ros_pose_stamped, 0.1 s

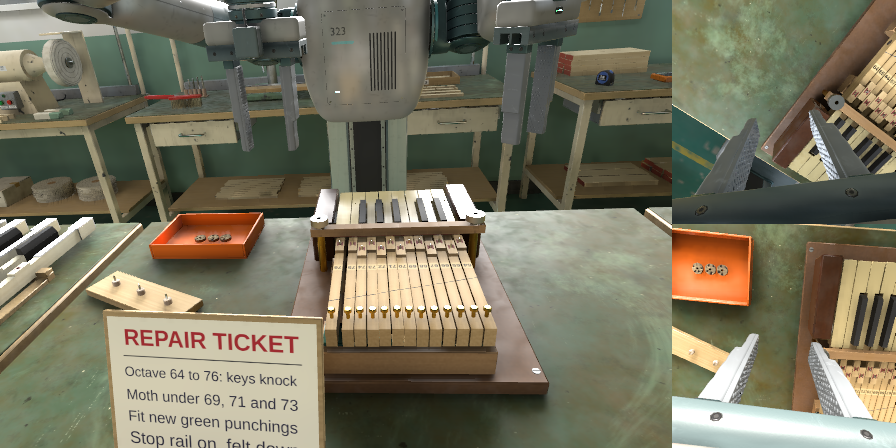R 556 -146 199, 1 0 -100, 10 100 0, 60. L 560 224 198, 1 0 -100, 69 -73 0, 60. Camera 1178 0 372, -89 -8 -45, -6 100 -7
right_pose: {position: {x: 0.5563, y: -0.1459, z: 0.1987}, orientation: {x: 0.048, y: 0.999, z: -0.002, w: 0.003}}
right_gripper: {position: 0.0596}
left_pose: {position: {x: 0.5604, y: 0.2244, z: 0.1985}, orientation: {x: -0.929, y: -0.371, z: -0.003, w: 0.001}}
left_gripper: {position: 0.0601}

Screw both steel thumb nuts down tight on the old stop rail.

right_pose: {position: {x: 0.5528, y: -0.1505, z: 0.2001}, orientation: {x: 0.011, y: 1.000, z: -0.001, w: 0.000}}
left_pose: {position: {x: 0.5567, y: 0.2292, z: 0.2003}, orientation: {x: -0.915, y: -0.403, z: -0.003, w: 0.001}}
